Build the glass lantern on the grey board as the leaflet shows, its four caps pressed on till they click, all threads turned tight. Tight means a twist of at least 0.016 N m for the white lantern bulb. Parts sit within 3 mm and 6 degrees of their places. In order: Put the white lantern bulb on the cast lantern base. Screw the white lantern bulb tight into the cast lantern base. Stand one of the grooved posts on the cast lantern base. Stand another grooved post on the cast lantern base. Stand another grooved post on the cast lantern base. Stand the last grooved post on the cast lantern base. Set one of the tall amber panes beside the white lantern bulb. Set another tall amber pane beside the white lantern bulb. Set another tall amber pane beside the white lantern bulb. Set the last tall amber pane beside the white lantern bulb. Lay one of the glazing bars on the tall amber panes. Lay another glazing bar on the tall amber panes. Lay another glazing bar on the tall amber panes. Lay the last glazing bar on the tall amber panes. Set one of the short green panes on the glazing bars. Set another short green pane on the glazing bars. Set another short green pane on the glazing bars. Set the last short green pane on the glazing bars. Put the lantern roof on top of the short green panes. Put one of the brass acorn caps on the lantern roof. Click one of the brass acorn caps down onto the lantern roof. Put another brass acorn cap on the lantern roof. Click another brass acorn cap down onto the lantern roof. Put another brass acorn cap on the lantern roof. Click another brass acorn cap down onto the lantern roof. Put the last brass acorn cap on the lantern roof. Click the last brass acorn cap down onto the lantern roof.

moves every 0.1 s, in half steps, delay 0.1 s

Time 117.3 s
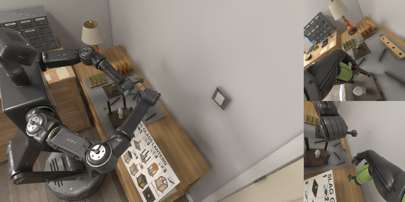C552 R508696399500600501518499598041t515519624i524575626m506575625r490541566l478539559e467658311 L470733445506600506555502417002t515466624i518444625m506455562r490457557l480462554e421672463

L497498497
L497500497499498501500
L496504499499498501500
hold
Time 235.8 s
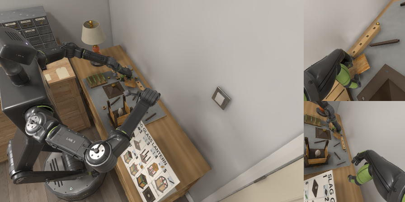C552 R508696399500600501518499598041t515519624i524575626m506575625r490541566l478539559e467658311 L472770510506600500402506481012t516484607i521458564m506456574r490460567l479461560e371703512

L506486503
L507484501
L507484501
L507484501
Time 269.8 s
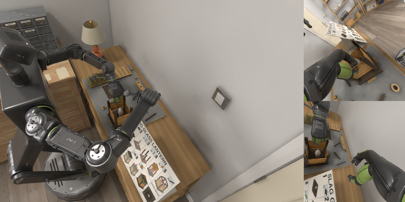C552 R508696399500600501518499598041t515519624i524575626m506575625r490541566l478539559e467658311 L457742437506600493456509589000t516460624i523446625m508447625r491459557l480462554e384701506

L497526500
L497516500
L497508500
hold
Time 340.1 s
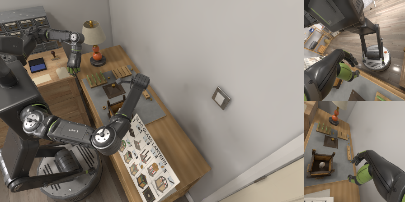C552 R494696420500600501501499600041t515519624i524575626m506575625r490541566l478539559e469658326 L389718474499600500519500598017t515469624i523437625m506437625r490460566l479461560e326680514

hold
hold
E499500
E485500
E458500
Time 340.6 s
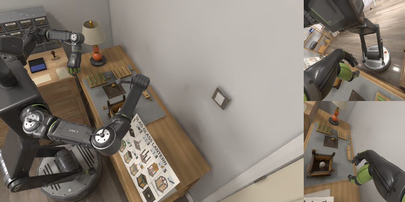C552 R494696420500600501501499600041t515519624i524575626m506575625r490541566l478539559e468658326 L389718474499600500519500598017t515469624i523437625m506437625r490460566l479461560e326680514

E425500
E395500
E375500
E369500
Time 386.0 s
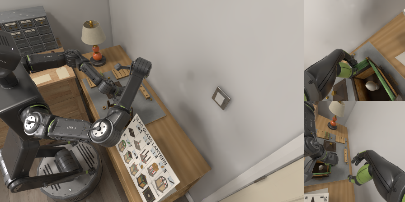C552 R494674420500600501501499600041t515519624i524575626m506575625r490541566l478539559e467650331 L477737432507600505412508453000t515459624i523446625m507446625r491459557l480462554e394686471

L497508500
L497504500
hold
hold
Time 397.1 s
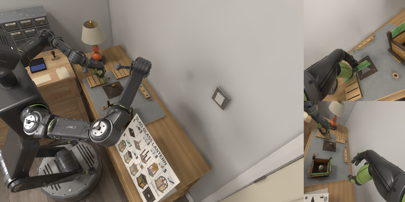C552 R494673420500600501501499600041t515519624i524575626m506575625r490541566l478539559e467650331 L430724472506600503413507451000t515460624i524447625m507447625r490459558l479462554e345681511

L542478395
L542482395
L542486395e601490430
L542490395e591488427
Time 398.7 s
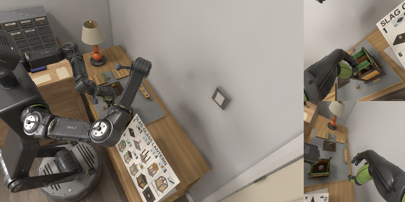C552 R494674420500600501501499600041t515519624i524575626m506575625r490541566l478539559e467650331 L453722418506600503413506451000t515460624i524447625m507447625r490459558l479462554e393675474

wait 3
L496498502
L495498504
hold
hold
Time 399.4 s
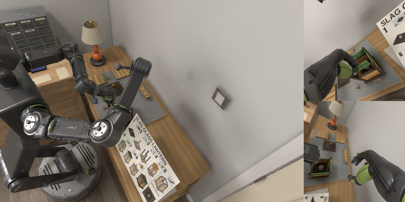C552 R494674420500600501501499600041t515519624i524575626m506575625r490541566l478539559e467650331 L453722418506600503413506451000t515460624i524447625m507447625r490459558l479462554e393675474

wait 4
L498504499499500502500
L500512497499500504500
L500514497499500504500
L498512499498500503500
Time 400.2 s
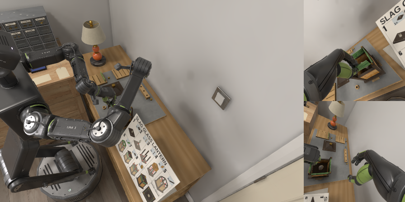C552 R494674420500600501501499600041t515519624i524575626m506575625r490541566l478539559e467650331 L453724418503600502413504451000t515460624i524447625m507447625r490459558l479462554e393676474

L499510502
L499508504
L499506504
L499506502
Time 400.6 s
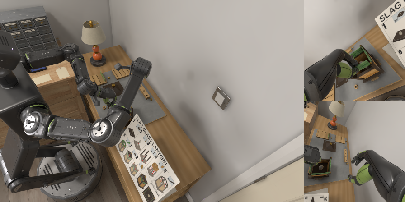C552 R494674420500600501501499600041t515519624i524575626m506575625r490541566l478539559e467650331 L453727419502600501413503451000t515460624i524447625m507447625r490459558l479462554e393678474

L500504500
L500502497
L495500497
L492500497
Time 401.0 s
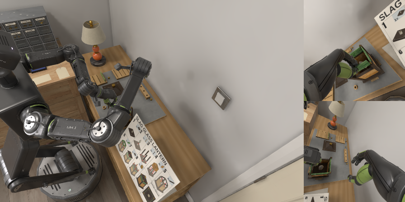C552 R494674420500600501501499600041t515519624i524575626m506575625r490541566l478539559e467650331 L454728418502600501413503451000t515460624i524447625m507447625r490459558l479462554e394678474

L493500500
L493500503
L496502502
L499502502
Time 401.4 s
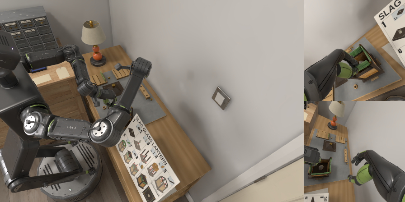C552 R494674420500600501501499600041t515519624i524575626m506575625r490541566l478539559e467650331 L453729418502600501413503451000t515460624i524447625m507447625r490459558l479462554e393679474

L500500500
hold
L497498500
hold
hold
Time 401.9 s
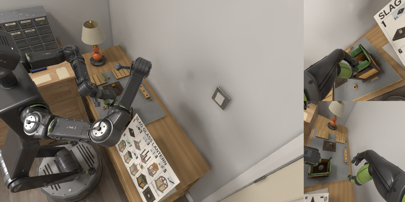C552 R494674420500600501501499600041t515519624i524575626m506575625r490541566l478539559e467650331 L454729418502600501413503451000t515460624i524447625m507447625r490459558l479462554e393679474

L499504502
L500510503
L497512500
L494512498
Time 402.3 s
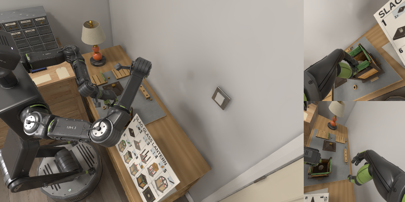C552 R494674420500600501501499600041t515519624i524575626m506575625r490541566l478539559e467650331 L454731419502600501413503451000t515460624i524447625m507447625r490459558l479462554e393680474

L492514497
L493514500e498520499
L496514499e497526500
L499514502e498528496
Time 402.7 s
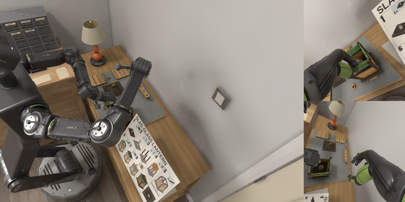C552 R494674420500600501501499600041t515519624i524575626m506575625r490541566l478539559e467650331 L453734418502600501413503451000t515460624i524447625m507447625r490459558l479462554e393683474

L499510502
L499508502
L497508500
L497504500
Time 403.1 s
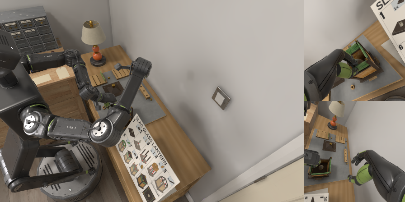C552 R494674420500600501501499600041t515519624i524575626m506575625r490541566l478539559e467650331 L454737418502600501413503451000t515460624i524447625m507447625r490459558l479462554e393687474

L497502500
hold
hold
Lt501492497i499504498m499504498
Lt499500500i500501500m500501500
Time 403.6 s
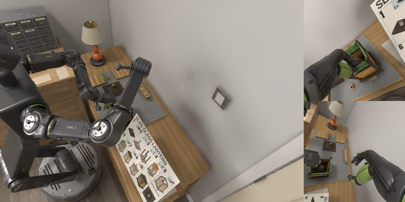C552 R494674420500600501501499600041t515519624i524575626m506575625r490541566l478539559e467650331 L454738418503600501413503451000t515460624i524447625m507447625r490459558l479462554e392688474

Lt500502500i500498500m500498500
Lt500504500i500496500m500496500
Lt500506500i500493500m500493500r500500502l500500501
Lt500506500m500494500r500500504l500500503
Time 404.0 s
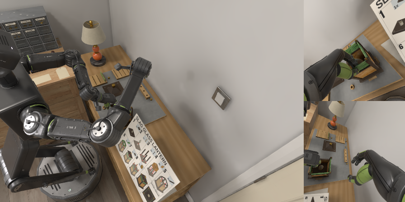C552 R494674420500600501501499600041t515519624i524575626m506575625r490541566l478539559e467650331 L454738418502600501413503451003t515462624i524445625m507445625r490459558l479462554e392688474

Lt500503500
Li500499500m499499500r500500502l500500503
Lr500500502l500499503
Ll500500501
Lr500500502l500499501
Lr500500502
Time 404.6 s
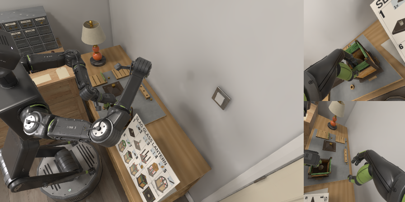C552 R494674420500600501501499600041t515519624i524575626m506575625r490541566l478539559e467650331 L454738419502600501413503451013t515467624i524439625m506439625r491460563l479461559e392688474

hold
L497488500r499500502
L497470500
L497452500
L496438499r500500501
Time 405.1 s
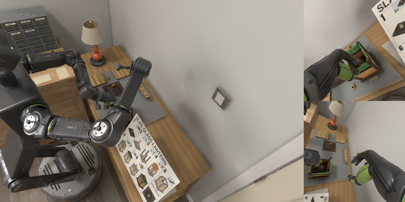C552 R494674420500600501501499600041t515519624i524575626m506575625r490541566l478539559e467650331 L454734419502600501413503451013t515467624i524439625m506439625r490460565l479461559e393686474

L490444515
L482464543e480480535
L472482574e460488560
L463490597500498497500e441496576
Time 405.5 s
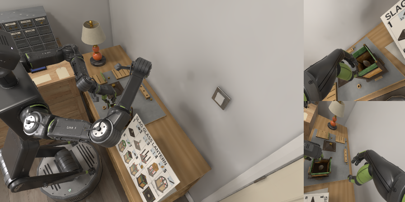C552 R494674420500600501501499600041t515519624i524575626m506575625r490541566l478539559e467649331 L451724425503600502413503451013t515467624i524439625m506439625r490460566l479461559e391681478

L458498608e427500583
L457502609e416502580
L458504612e408504575
L459506610e404500567
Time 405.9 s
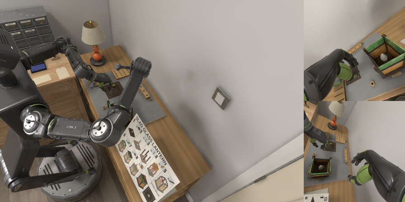C552 R494674420500600501501499600041t515519624i524575626m506575625r490541566l478539559e467649330 L444724446504600501413504451013t515467624i524439625m506439625r490460566l479461559e375681496

L457510609501500498500
L458510608
L459516610
L459520610
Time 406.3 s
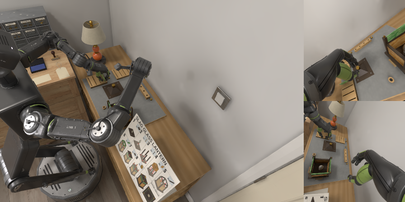C552 R494674420500600501501499600041t515519624i524575626m506575625r490541566l478539559e467650330 L434727473505600502413505451013t515467624i524439625m506439625r490460566l479461559e353682508

L458524608e407502520
L459528606501500498500e415498513
L459532606
L459538603
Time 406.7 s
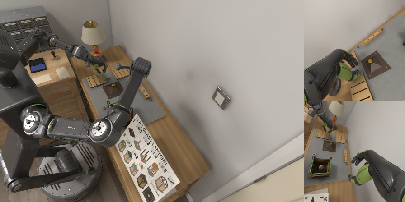C552 R494674420500600501501499600041t515519624i524575626m506575625r490541566l478539559e467650330 L426733497506600502413506451013t515467624i524439625m506439625r490460566l479461559e332682513

L461548600
L465558595
L469568581501500498500
L474582565
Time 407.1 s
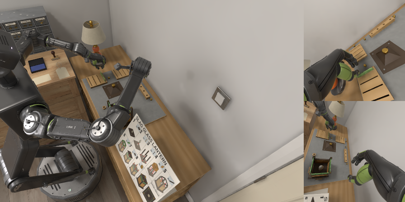C552 R494673420500600501501499600041t515519624i524575626m506575625r490541566l478539559e467650330 L418745519506600502413506451013t515467624i524439625m506439625r490460566l479461559e319685513

L483578542e498522496
L491556520
L497532505
hold
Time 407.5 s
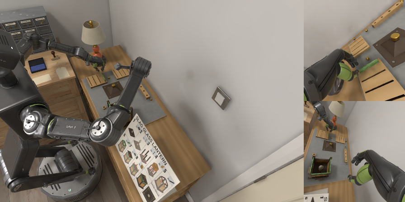C552 R494674420500600501501499600041t515519624i524575626m506575625r490541566l478539559e467650330 L415760528507600502413507451013t515467624i524439625m506439625r490460566l479461559e317690512

L500500497
hold
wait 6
L500498497
hold
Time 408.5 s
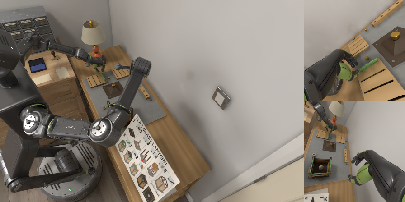C552 R494674420500600501501499600041t515519624i524575626m506575625r490541566l478539559e467650330 L416761527507600502413507451013t515467624i524439625m506439625r490460566l479461559e317691512

L500498497
hold
hold
L505502489
L512508479
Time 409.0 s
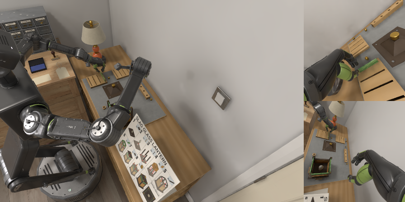C552 R494674420500600501501499600041t515519624i524575626m506575625r490541566l478539559e467650330 L416761527507600502413507451013t515467624i524439625m506439625r490460566l479461559e318691512

L516518474
L517526473
L511526481
L504522491
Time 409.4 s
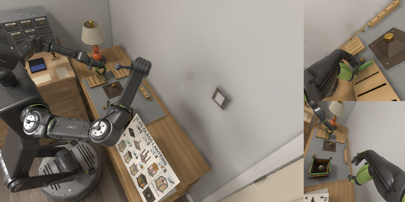C552 R494674420500600501501499600041t515519624i524575626m506575625r490541566l478539559e467650330 L419765522507600502413507451013t515467624i524439625m506439625r490460566l479461559e321694512

L498514499503500500500
hold
L498498499500500500500
hold
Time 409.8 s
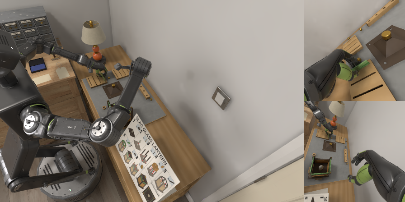C552 R494674420500600501501499600041t515519624i524575626m506575625r490541566l478539559e467650330 L420768521507600503413507451013t515467624i524439625m506439625r490460566l479461559e322697511

hold
Lt500496500i500505500m500505500
hold
Lt500496500i500505500m500505500
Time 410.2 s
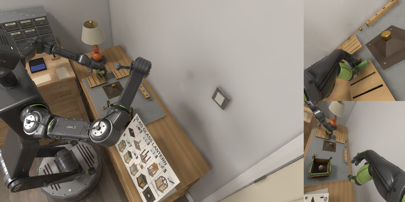C552 R494674420500600501501499600041t515519624i524575626m506575625r490541566l478539559e467650330 L420768521507600503413507451009t515465624i524441626m506441625r490460566l479461559e322697511

Lt500496500i500506500m500505500
Li500505500m500505500
Lt500496500i500505500m500505500
Lt500497499i499502499m500501499
